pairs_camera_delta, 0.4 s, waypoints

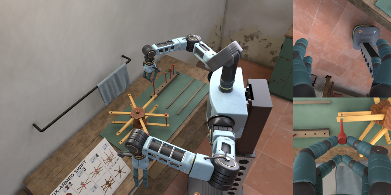R 27 -129 1587, 6 69 73, -64 59 -50, 10, tips 19 -13 130, 19 13 131, -19 6 128, -19 -7 128. L -10 303 985, 11 68 73, 17 -74 66, 112, tips 19 66 131, 19 -66 131, -19 -66 131, -19 66 131. Base. Camera 1404, -11 -68 -73

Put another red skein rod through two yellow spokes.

R: position x=+12 y=+75 z=+75 rotation rx=-0.3 ry=-0.1 rz=+0.1 grip=-10 thumb thumb_x=+0 thumb_y=+8 thumb_z=-4 index index_x=+1 index_y=-15 index_z=-7 middle middle_x=+0 middle_y=-6 middle_z=-3 ring ring_x=+0 ring_y=+6 ring_z=-3 | L: position x=+0 y=+0 z=+0
